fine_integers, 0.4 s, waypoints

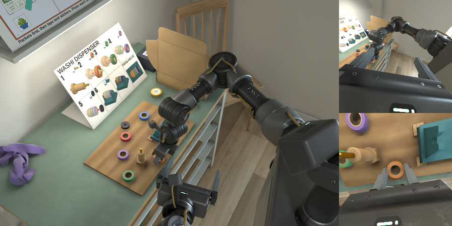R 511 -337 27, 29 -5 -96, -17 -99 0, 44. L 319 -71 402, 3 -97 -24, -100 -3 -1, 110. Camera 233 383 1086, 22 -65 -72, -94 -33 1
51079,-33703,2685,30705,-2664,4589,4378,31882,-7081,40199,14099,-13795,11119,11000

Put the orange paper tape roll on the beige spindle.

53462,-31911,11336,30863,-1792,4604,3585,31867,-7058,40216,14098,-13793,11122,11000
